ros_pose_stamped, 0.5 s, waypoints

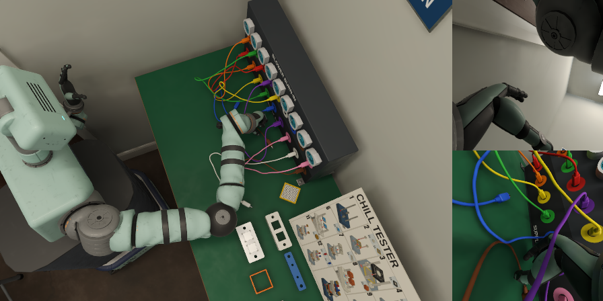R 683 -193 813, 14 -35 -93, 93 36 0, 13, tips 13 21 105, 13 58 105, 5 36 63. L 253 229 983, 52 -50 69, -8 -84 -54, 81, tips 13 10 103, 18 -89 104, 3 -90 105. Base. Camera 332 -470 1875, 18 25 -95, 81 -59 0
right_pose: {position: {x: 0.6833, y: -0.1933, z: 0.8130}, orientation: {x: 0.556, y: 0.809, z: -0.106, w: 0.158}}
right_gripper: {position: 0.0133}
right_thumb: {thumb_x: 0.0126, thumb_y: 0.0211, thumb_z: 0.1045}
right_index: {index_x: 0.0128, index_y: 0.0575, index_z: 0.1054}
right_middle: {middle_x: 0.0054, middle_y: 0.0365, middle_z: 0.0626}
left_pose: {position: {x: 0.2527, y: 0.2287, z: 0.9827}, orientation: {x: -0.271, y: 0.284, z: -0.919, w: 0.039}}
left_gripper: {position: 0.0806}
left_thumb: {thumb_x: 0.0128, thumb_y: 0.0103, thumb_z: 0.1033}
left_index: {index_x: 0.0178, index_y: -0.0891, index_z: 0.1042}
left_middle: {middle_x: 0.0034, middle_y: -0.0896, middle_z: 0.1052}
base: {forward: 0.0000, left: 0.0000, turn_left: 0.000}

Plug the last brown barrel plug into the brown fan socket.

right_pose: {position: {x: 0.6833, y: -0.1934, z: 0.8131}, orientation: {x: 0.554, y: 0.811, z: -0.107, w: 0.156}}
right_gripper: {position: 0.0005}
right_thumb: {thumb_x: 0.0124, thumb_y: 0.0303, thumb_z: 0.1046}
right_index: {index_x: 0.0128, index_y: 0.0477, index_z: 0.1056}
right_middle: {middle_x: 0.0054, middle_y: 0.0364, middle_z: 0.0626}
left_pose: {position: {x: 0.2527, y: 0.2288, z: 0.9827}, orientation: {x: -0.270, y: 0.286, z: -0.919, w: 0.040}}
left_thumb: {thumb_x: 0.0127, thumb_y: 0.0103, thumb_z: 0.1033}
left_index: {index_x: 0.0178, index_y: -0.0890, index_z: 0.1043}
left_middle: {middle_x: 0.0034, middle_y: -0.0895, middle_z: 0.1053}
base: {forward: -0.0001, left: -0.0001, turn_left: 0.000}
